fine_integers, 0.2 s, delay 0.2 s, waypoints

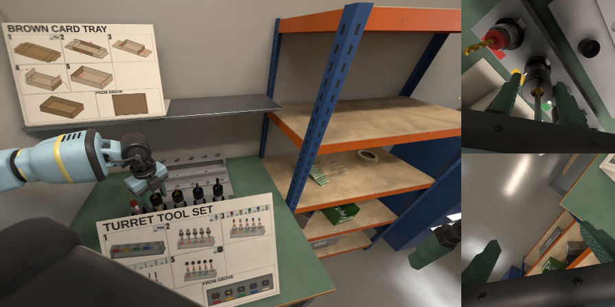R 319 -280 303, 0 1 -100, 17 99 1, 110. L 373 398 146, 0 0 -100, 96 -29 0, 47. Base. Camera 115 30 604, 76 28 -58, 34 -94 0
31928,-27957,30291,-2672,-31252,-151,11000,37325,39819,14650,25215,18739,27,4704,0,0,0

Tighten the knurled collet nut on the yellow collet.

31874,-27873,30308,-2659,-31330,-191,11000,37253,39840,14572,20903,23446,34,285,-38,34,-5
